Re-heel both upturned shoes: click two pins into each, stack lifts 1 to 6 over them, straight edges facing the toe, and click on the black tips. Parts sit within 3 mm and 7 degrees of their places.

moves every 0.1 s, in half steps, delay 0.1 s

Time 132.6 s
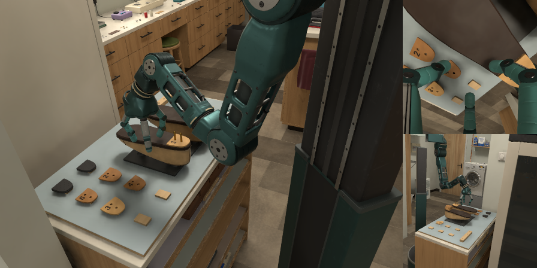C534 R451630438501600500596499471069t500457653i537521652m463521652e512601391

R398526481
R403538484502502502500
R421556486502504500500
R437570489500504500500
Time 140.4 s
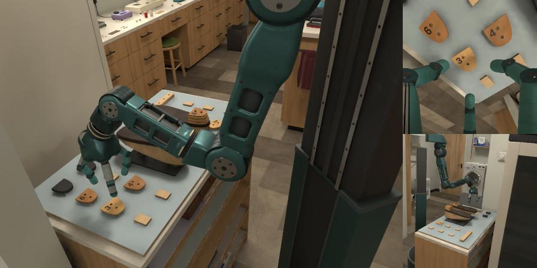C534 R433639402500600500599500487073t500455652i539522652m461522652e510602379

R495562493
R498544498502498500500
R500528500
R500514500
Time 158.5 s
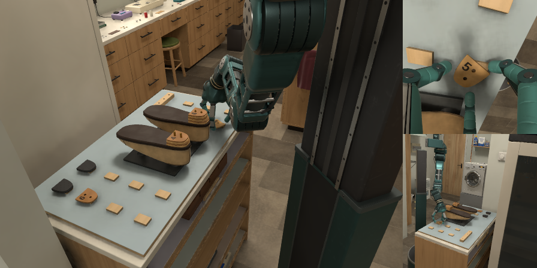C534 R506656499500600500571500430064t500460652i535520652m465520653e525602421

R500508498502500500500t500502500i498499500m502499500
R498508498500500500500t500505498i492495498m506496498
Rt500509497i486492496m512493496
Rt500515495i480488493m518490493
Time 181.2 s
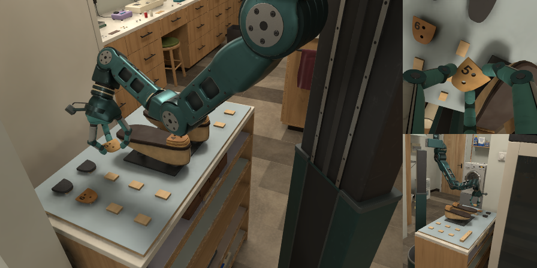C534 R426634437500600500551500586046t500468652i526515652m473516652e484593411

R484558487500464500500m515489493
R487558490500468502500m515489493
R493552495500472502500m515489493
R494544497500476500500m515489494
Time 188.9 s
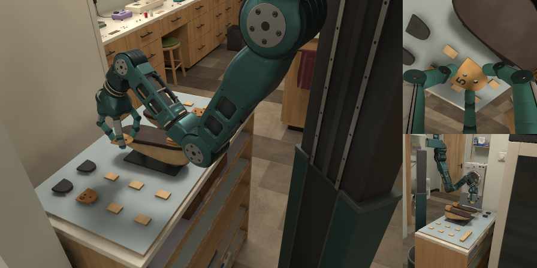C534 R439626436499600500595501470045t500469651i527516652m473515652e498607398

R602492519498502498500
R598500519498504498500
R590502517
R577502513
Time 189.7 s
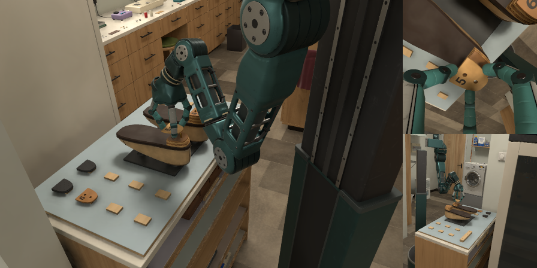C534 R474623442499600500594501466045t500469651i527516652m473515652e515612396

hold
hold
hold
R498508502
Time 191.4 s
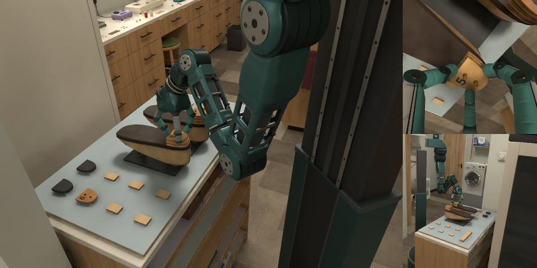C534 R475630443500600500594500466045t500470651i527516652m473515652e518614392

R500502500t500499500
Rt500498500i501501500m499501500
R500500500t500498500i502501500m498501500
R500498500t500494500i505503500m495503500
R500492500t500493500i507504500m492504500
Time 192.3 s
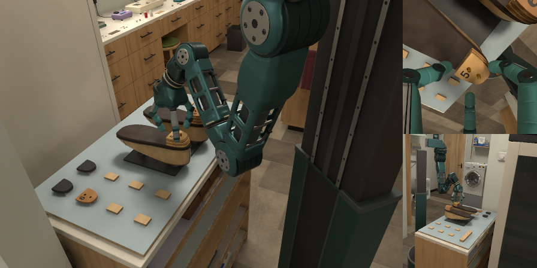C534 R473625442500600501594500467065t500460652i536521652m464521652e516613395

R406492454498494500500
R400498451500492500500
R400500449500492500500
R400500451500492502500
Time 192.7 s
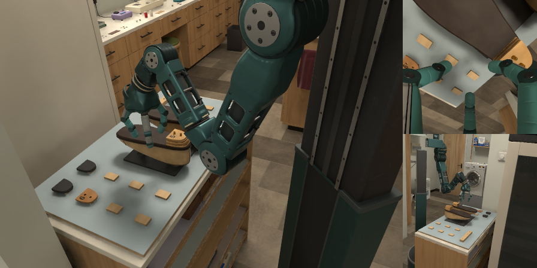C534 R453623432501600500596499472066t500459653i536521652m464521652e507611395

R400502451500492502500
R402504451500492502500
R402514451500492502500
R404526451500490502500
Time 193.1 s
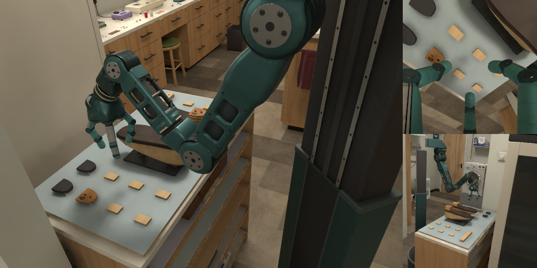C534 R435624423501600500597499477066t500459653i536521652m464521652e496607393

R414546455500490500500
R425564461500490502500
R442580471
R460588482500496502500
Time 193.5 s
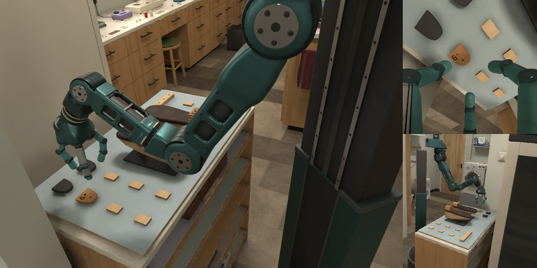C534 R414635413501600500599499484066t500459653i536521652m464521652e488604389

R477582489
R489570494
R496554499
R500536500
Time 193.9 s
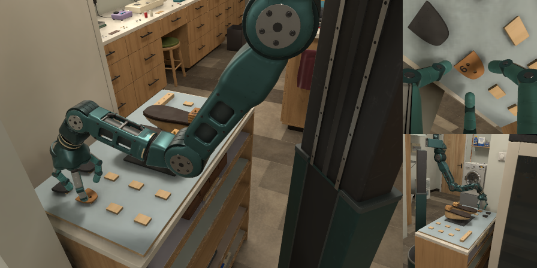C534 R409651410501600500599499486066t500459653i536521652m464521652e488605387

R502516500
R502506500
hold
hold
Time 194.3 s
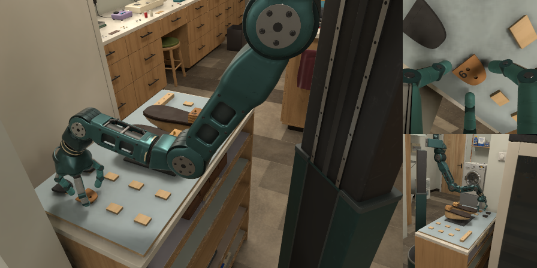C534 R409654410500600500599500486066t500459653i536521652m464521652e489605387

R500514502500498500500t500503500i498499501m502499501
R502524502t500509500i493496501m507496501
R502520500500498500500t500512499i490494500m510494500
Rt500506500i491495500m510494500
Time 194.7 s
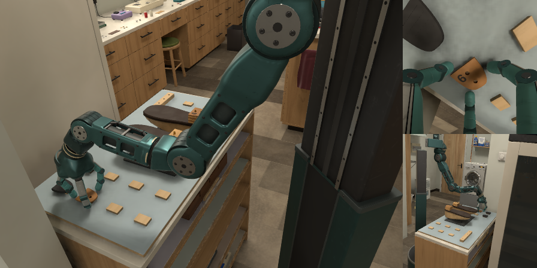C534 R410657411500600500599500487057t500464653i532519653m468519653e489606387

Rt500505500m505497500
Rt500503499i496498499m503498499
Rt500508497i490494496m509495496
R500498500t500513495i484491493m516491493
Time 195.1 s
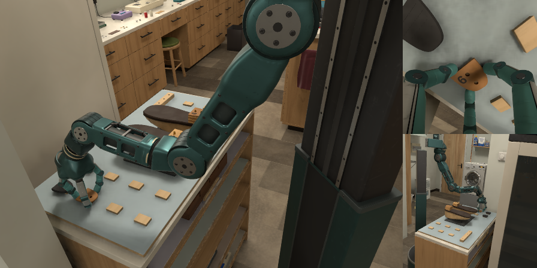C534 R410658411500600500599500487047t500469653i528516653m472516653e489606387

R500480500t500513495i483490492m517490492
R502456500m517490493
R506430503
R513412508500502500500t500511496
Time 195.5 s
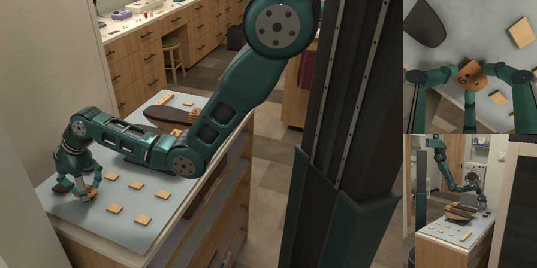C534 R410652411500600500599500487045t500471652i527516652m472516652e489606387

R528402514
R543406523500502500500
R562418531
R577434538500502498500
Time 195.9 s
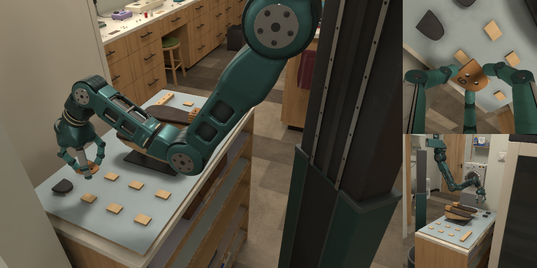C534 R417632414499600500599501486045t500471652i527516652m472516652e489605389

R589456543
R596474549500502498500
R600488551
R600496549498502498500
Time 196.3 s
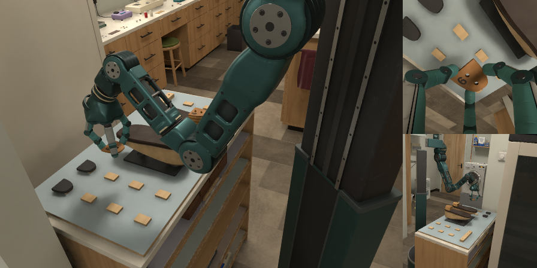C534 R436623424499600501599501484045t500471652i527516652m472516652e495607393

R600500549
R600500549500502498500
R596500549
R588500545500502498500
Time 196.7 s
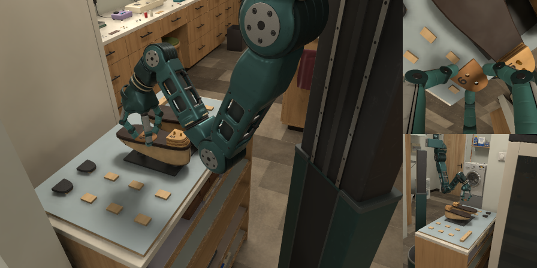C534 R455623432499600500599501483045t500471652i527516652m472516652e506611396

R577500540
R562502529
R543502521
R528500514500502500500
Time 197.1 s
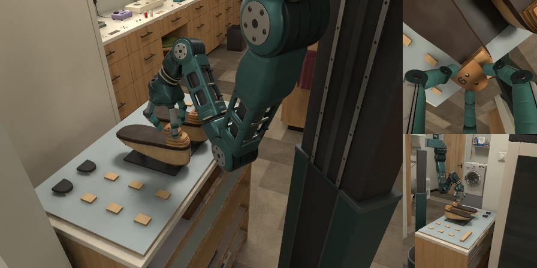C534 R473623441500600500598500482045t500471652i527516652m472516652e514612398

R515500508
hold
R500500500
hold
hold
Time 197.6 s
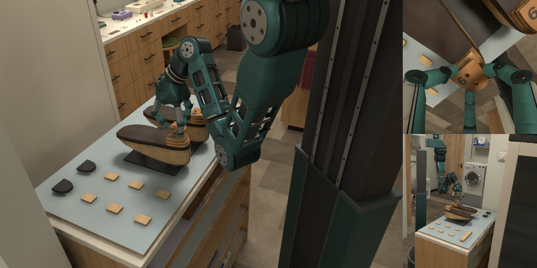C534 R475623443500600500598500481045t500471652i527516652m472516652e515612398

R498506500500496500500
R496514501500494500500
R496514501
R498510500
R500512500
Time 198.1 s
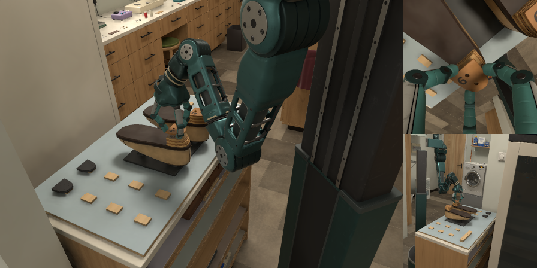C534 R475625443500600500599500484045t500471652i527516652m472516652e516612397

R502516500
R502516500
R500514500
Ri483492493
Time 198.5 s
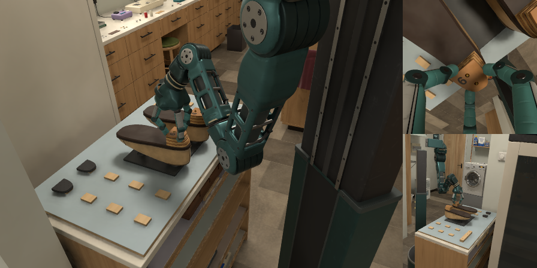C534 R475628443500600500599500484045t500471652i527516652m472516652e517613396

Ri483492493m517491493
Ri483492493m517491493
Ri483492493m517491493
Rt500508498i487494496m513493496
Rt500503499i496498499m505498499
Rt500499500i501500500m499500500
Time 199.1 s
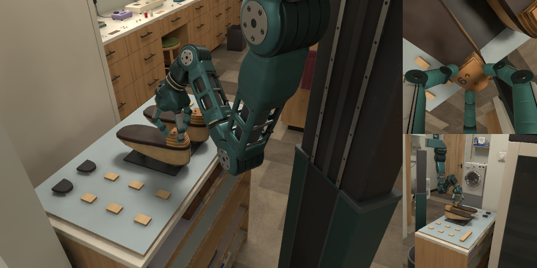C534 R475629443500600500599500484045t500471652i527516652m472516652e517613395

Rt500499500
R500502500t500498500i501501500m499501500
Rt500498500i502501500m498501500
Rt500493500i505503500m495503500
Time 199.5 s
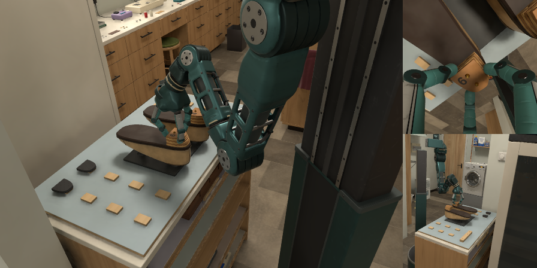C534 R475629443500600500599500484049t500469652i529517652m470517652e517613395

R500496500t500492500i506504500m494504500
R498490500i504502500m496502500
R492478497
R479468493
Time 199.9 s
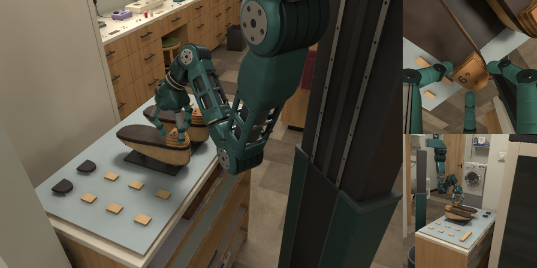C534 R475628443500600500599500484063t500461652i534520652m465520652e517613396

R447474486
R416486479
R397496475
R389498471
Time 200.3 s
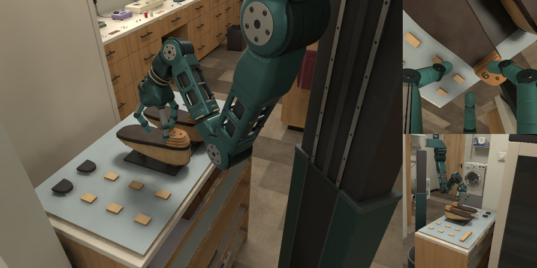C534 R462623440500600500599500484063t500460652i534520652m465520652e510611399

R389500469
R389500471
R391500472
R391500472
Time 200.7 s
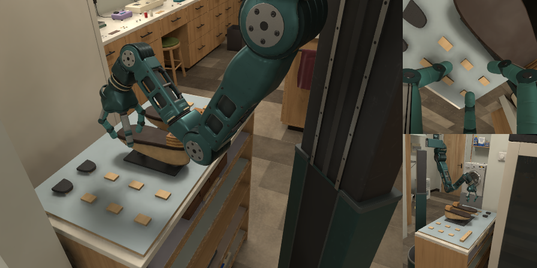C534 R438623434500600500599499484063t500460652i534520652m465520652e498607399

R389500471
R389502471
R391510472500498502500
R395524472
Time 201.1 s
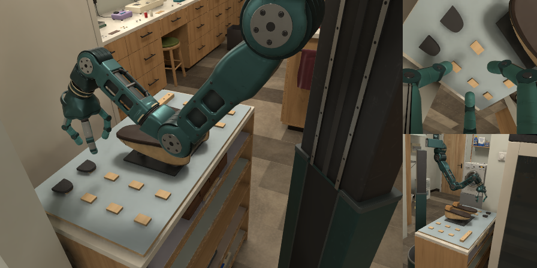C534 R414624428501600500599499484063t500460652i534520652m465520652e484599398

R401542475
R410560479502500502500
R430578484
R449588488
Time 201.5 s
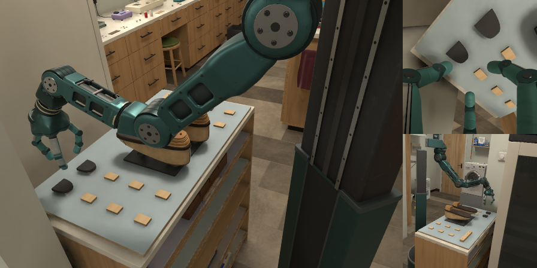C534 R394633423501600500599499485063t500460652i534520652m465520652e472591396

R471584494
R486572498
R496556501
R500536502
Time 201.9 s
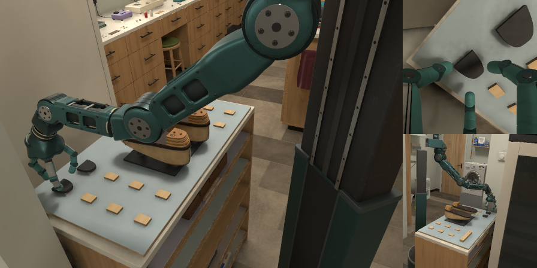C534 R388650421501600500599499485063t500460652i534520652m465520652e468586396

R502518502
hold
hold
hold
R500514500t500502500i498499500m502499500
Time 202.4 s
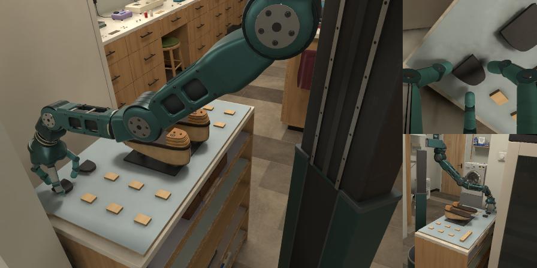C534 R388653421500600500599500485063t500460652i534520652m465520652e467586396

R500526500t500507500i493496500m507496500
R500520500t500511500i490494500m510494500
Rt500511500i490494500m510494500
Rt500502500i497498499m503498499
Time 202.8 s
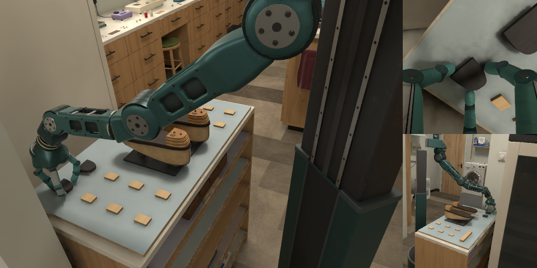C534 R388657421500600500599500485051t500467652i529517652m470517652e466585396

Rt500512495i483490492m517490492
Rt500523489i470482482m531482482
R500496500t500530485i464479476m537479476
R500480500t500528486
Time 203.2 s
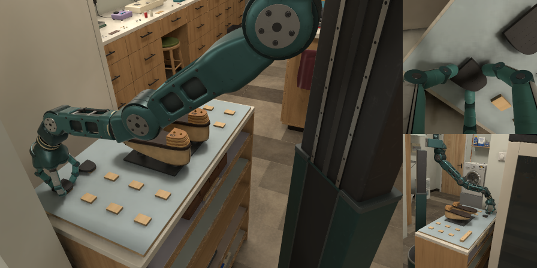C534 R388657421500600500599500485043t500471651i526515651m474515652e467585396

R502456500t500526487
R508428501500502500500
R518408505500504500500
R537402510i464480477
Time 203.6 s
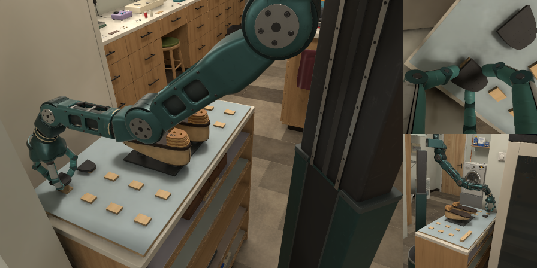C534 R389648422499600500599501485041t500473650i526515651m474515651e469588396

R555406514500504498500
R574422519498504498500
R590438523498504498500
R603460525500504498500
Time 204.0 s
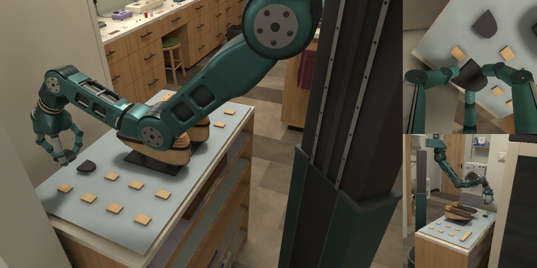C534 R400629424499600500598501482041t500473650i526515651m474515651e475593396

R609478528500504498500
R611492529
R611498529498502498500
R611502529498504498500
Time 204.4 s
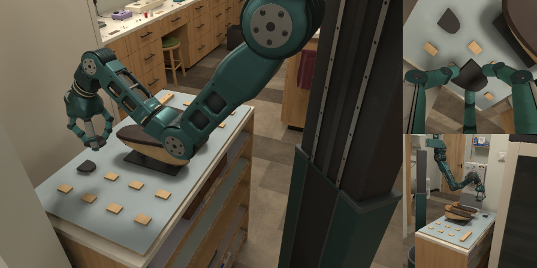C534 R422623430499600501598501479041t500473650i526515651m474515651e487602398

R611502531500504498500
R613502531500504498500i464481477m537480477
R611500529t500525488i464481477m537480477
R609500528498504498500i464481477m537480477
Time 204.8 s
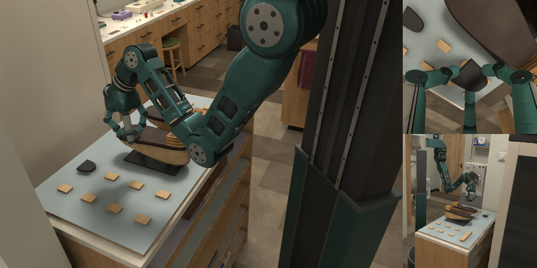C534 R446623436499600500597501476041t500473650i526515651m474515651e501608398

R601502527i464481477m537481477
R588502523500502498500i463481477m537481477
R572500519500502498500i463481477m537481477
R551500514i463481477m537481477
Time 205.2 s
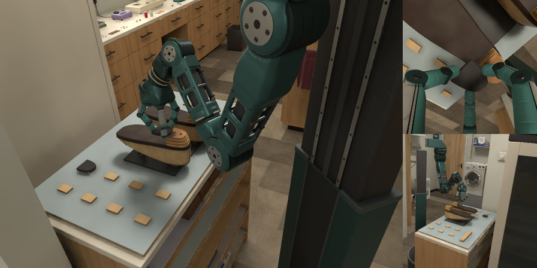C534 R467623441499600500597501474041t500473651i526515651m474515651e512611397

R533500509i463481477m537481477
R516500504i463481477m537481477
Ri463481477m537481477
Ri463481477m537481477
